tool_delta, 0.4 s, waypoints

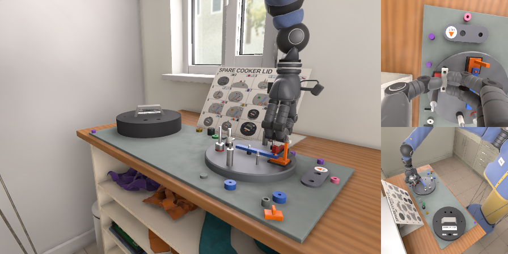R 250 212 620, -2 100 -2, -67 -3 -74, 6, tips 0 -15 159, 15 13 160, -15 13 160. Base. Camera 278, 0 27 96, 100 1 0

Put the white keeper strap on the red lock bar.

R499500505500500500494t500505498i500496498m500496498 B500500500
